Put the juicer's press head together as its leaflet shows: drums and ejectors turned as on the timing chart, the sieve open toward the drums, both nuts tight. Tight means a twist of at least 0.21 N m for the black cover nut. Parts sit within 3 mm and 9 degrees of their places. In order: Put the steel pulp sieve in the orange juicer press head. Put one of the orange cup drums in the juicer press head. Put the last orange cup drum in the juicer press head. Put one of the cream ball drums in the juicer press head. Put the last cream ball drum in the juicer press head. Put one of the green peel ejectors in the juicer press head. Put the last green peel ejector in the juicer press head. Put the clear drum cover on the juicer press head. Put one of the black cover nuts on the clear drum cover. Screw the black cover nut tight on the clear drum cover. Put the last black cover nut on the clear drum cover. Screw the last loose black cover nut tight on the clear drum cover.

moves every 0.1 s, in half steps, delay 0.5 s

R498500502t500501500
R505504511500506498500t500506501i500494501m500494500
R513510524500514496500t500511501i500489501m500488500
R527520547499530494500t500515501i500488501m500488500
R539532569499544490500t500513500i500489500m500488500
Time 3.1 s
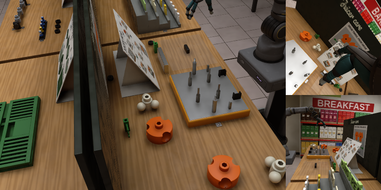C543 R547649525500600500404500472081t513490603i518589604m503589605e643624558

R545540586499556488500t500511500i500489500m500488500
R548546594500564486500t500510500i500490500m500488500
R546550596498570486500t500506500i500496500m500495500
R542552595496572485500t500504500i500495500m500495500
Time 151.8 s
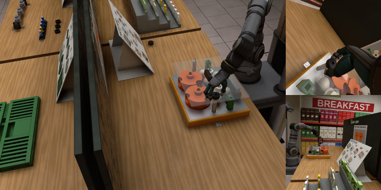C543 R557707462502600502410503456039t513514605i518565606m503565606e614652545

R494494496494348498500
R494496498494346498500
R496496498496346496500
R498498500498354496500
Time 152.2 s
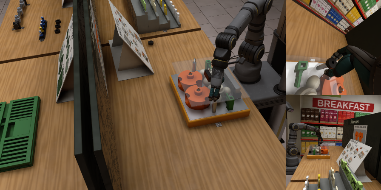C543 R556706463500600503461503408039t513514605i518565606m503565606e614652547

R498500502500372496500
R498500504500402496500
R498500504500440496500
R498500502500470498500
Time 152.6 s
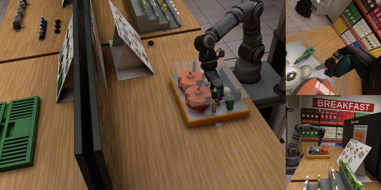C543 R555706462499600501537502407039t513514605i518565606m503565606e601655538

hold
hold
hold
hold
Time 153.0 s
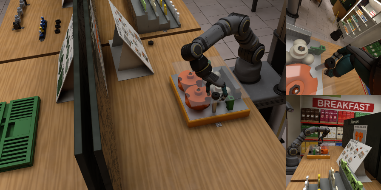C543 R555706462499600500589501454039t513514605i518565606m503565606e586665526

hold
hold
R500498502
R502498502
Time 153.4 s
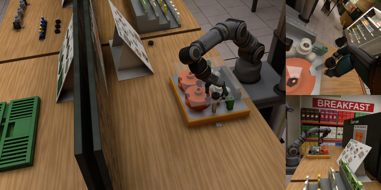C543 R555706462500600500594500466039t513514605i518565606m503565606e583669524

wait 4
R498500502500502500500t500506500i500494500m500494500
R498500502500506500500
R498500502500518500500t500506500i500494500m500494500
R500498502500534500500t500506500i500499500m500494500
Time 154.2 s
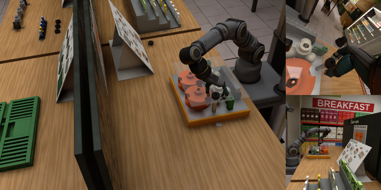C543 R555706462500600500594500466039t513514605i518565606m503565606e583668524

R500498504500556500500t500505500m500494500
R500498504500580500500t500503500m500494500
R500498504500606500500t501504499i500496499m500499499
R500498504498628500500t502509497i500493498m501497498
R500498504498642500500t502514496i500490498m501496498
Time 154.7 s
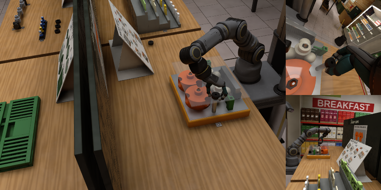C543 R555706462500600500592500462028t513519605i518561606m503559606e584668524

R502498504498648500500t503515496m500495498
R502498504498650500500
R502498504498648500500
R504496502498644502500
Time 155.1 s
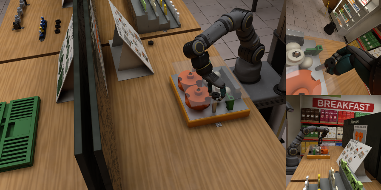C543 R556706462500600501568501426025t512520605i518560605m503556606e591661531

R504496500498638502500
R504496498498634504500
R504496496498634504500
R502496496498638504500
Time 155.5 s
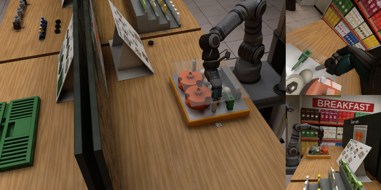C543 R555706462501600502496502400023t511522604i518559605m503556605e607653542

R500496494498644506500t505513497i499490498
R500496494498648506500
R498496494500650506500
R498496494500652506500
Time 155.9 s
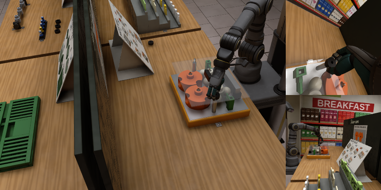C543 R556706463502600502429503429023t511523604i518559605m503556605e615652547

R498496494502652504500t507514496e440562373
R498496496502642504500
R498496496504624502500
R498498496504594502500
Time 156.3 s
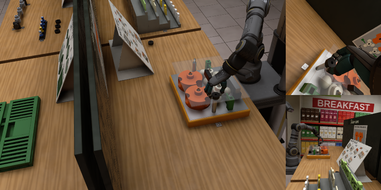C543 R556706463502600500400502497023t510522604i518559605m503556605e611653541

R496498496502558502500
hold
R496496498
hold
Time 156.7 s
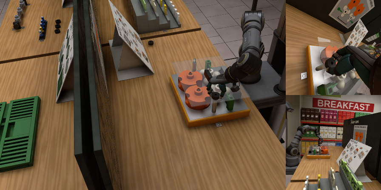C543 R556706462501600499427502569023t510522604i518559606m503557605e601660523

Rt508513497i499490497
hold
R498500500
hold
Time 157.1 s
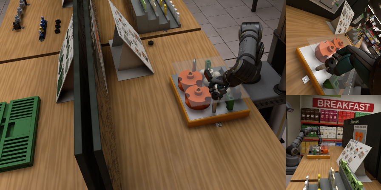C543 R556706462500600500453500588023t510523604i518559606m502557606e598668514

hold
hold
R494498498500496500500t505512497i500491498
R492496498500492500500t502505499i500496499m500498499
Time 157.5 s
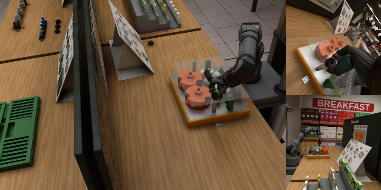C543 R557706462500600500454500589023t512523604i517560605m502557606e597668513

R492496498500484500500t500499500i500501500m500501500
R494496498500474500500t500499500m500501500
R496496500500450500500t500498500i500501500m500501500
R498498502500424500500t500498500i500502500m500502500
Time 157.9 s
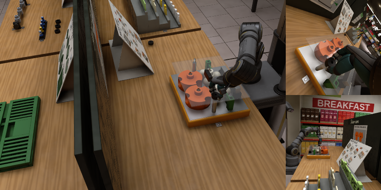C543 R557706462500600500454500589023t513523604i517560605m502557605e598668513

R498498502500396500500t500496500i500504500m500503500
R500498502500372500500t500493500i500505500m501507499
R500498504500358500500i500502500m501505500
R502498504500352500500i501500500m501503500
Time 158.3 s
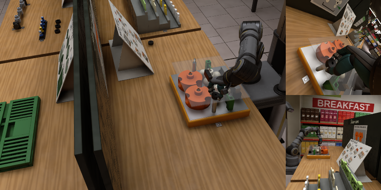C543 R556706462500600500446500584027t512521605i517562605m502559606e598667514

R502498506500350500500
R502498506500350500500
R500498506498354500500
R496496504496360500500
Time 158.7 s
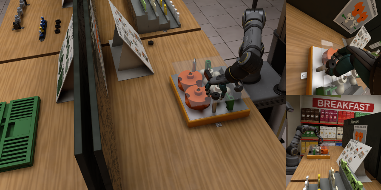C543 R556706461500600500410500543036t512516605i517566605m502564605e603659525

R492494504494366502500
R490492502494368502500
R492494500494366502500
R492494498494360500500
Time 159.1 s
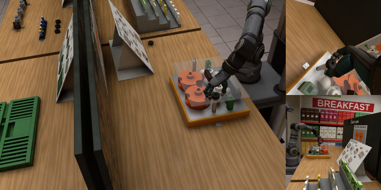C543 R557706462502600502406502465039t512513605i518565605m503565605e612652542

R494494496494354498500
R494494496494348498500
R496496498494346496500
R496496498496346496500
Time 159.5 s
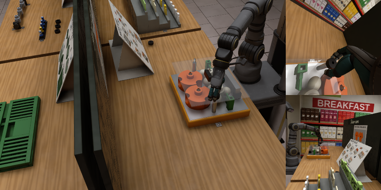C543 R556706463501600503453503412039t512513605i518565605m503565605e615652547

R496498500498354496500
R498498502498372496500
R498500504500402496500
R498500504500440496500
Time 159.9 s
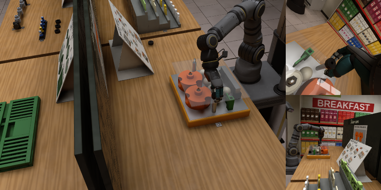C543 R556706462499600502528502404039t512513605i518565605m503565605e605654541

R498500504500470498500
hold
hold
hold
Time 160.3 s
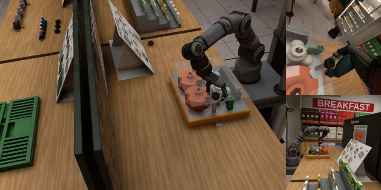C543 R555706462499600500586501449039t512513605i518565605m503565605e588663529

hold
R500500502500502500500t500506500i500495500m500495500
R500498500500508500500
R500498502500518500500t500506500i500495500m500494500
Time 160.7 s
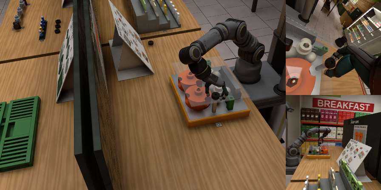C543 R555706462500600500594500466039t512513605i518565605m503565605e583669524

R500498502500534500500t500505500i500499500m500494500
R500498502500556500500t500504500m500494500
R500498504500580500500t500505500m500494500
R500498504500606500500t500501499i500498499m500499499
R500498504500626500500t502506499i499495499m500498499
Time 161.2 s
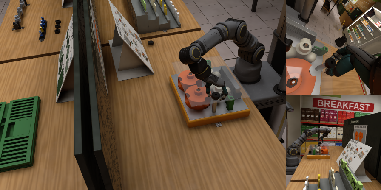C543 R555706462500600500594500465031t513518605i518562606m503561605e583668524

R502498504500640500500t503511497i499492498m500497498
R502498504498648500500t503515496i499491498
R502498504498650500500
R504498502498650502500t504514496m501497499
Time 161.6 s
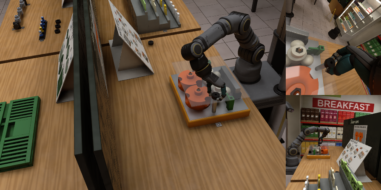C543 R555706462500600500578500438025t511521605i518561606m503556606e588663529

R504498502498644502500
R504498498498638502500i500491498
R504498496498634504500
R504496496498634504500
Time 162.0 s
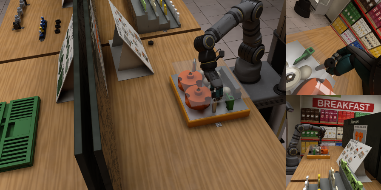C543 R555706462500600502516502401023t511522604i517559605m503555605e602654539

R502496494498638506500
R500496494498644506500
R500496492498648506500t506512497m500495499
R498496492498650506500
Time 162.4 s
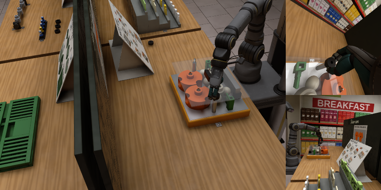C543 R556706463502600502443503418022t511523604i518560605m504556605e614652547

R498496492500652506500
R496496492502652504500
R496496494502642504500
R496498494502624502500t508514496
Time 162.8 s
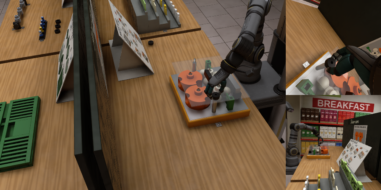C543 R556706463503600501403503477023t510523604i518560605m504556605e613652544

R496498496502594502500
R496498496502558502500
hold
hold
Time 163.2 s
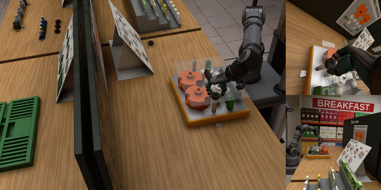C543 R556706462502600499416502554023t509522604i518559605m503556605e603658528

hold
hold
Rt508513497
R498500500
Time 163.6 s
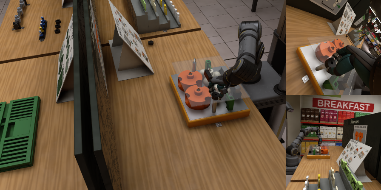C543 R557706462500600500451500587023t510523604i518560605m503556606e597667515

hold
R496500500
hold
Rt506511497i499491498
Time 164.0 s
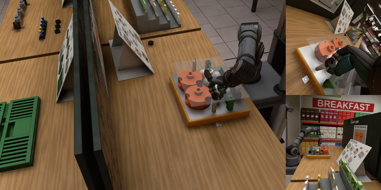C543 R557706462500600500453500589023t510523604i518560605m503556606e597668513

R494498498500498500500t503505499i500496499m500498499
R492496498500494500500t499500500i500501500m500501500
R492496498500488500500t500499500
R492496498500478500500t500498500i500501500m500502500
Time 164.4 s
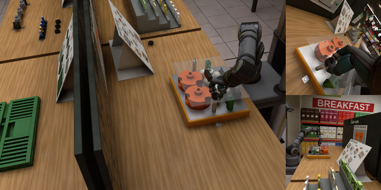C543 R557706462500600500454500589023t513523604i518560605m503556606e597668514

R494498500500458500500t501498500i500502500m500502500
R496498500500432500500t501496500i500504500m501503500
R498498502498404500500t501494500i500505500m501507499
R500498504498378500500i500503500
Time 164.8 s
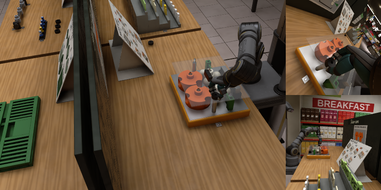C543 R557706462500600500452500588025t511522604i518562605m502557606e597668514

R502498504500362500500t500496500i500499500m501504499
R502498504500354500500t500498500i500499500m500501500
R502498504500350500500m500499500
R500498506500348500500
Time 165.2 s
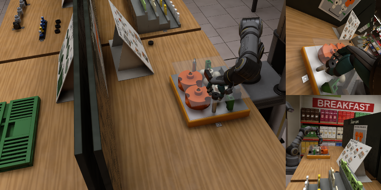C543 R556706461500600500433500574032t512519604i518564605m503561606e599664517

R500498506498352502500
R496496504496360502500
R494494504494366502500
R492492502494368502500
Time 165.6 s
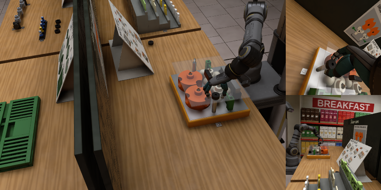C543 R556706462501600500401501511039t512514604i518565605m503566605e606655533

R490494502494368502500
R492494500494362500500
R492494496494354500500
R494494496494348498500
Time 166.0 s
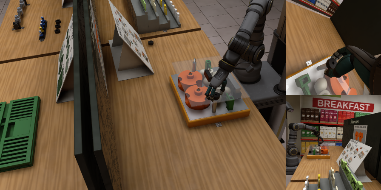C543 R557707462502600502422503437039t513514604i518565605m503565605e615652546

R496496496496346498500
R496496498496346496500
R498498500498350496500
R496498502498368496500
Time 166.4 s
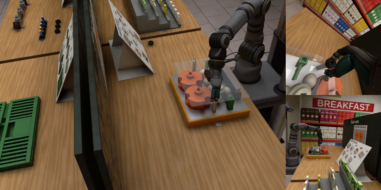C543 R556706463500600502482502402039t513514604i518565605m503565605e612652546

R496500502498390496500
R498500504500428496500
hold
hold
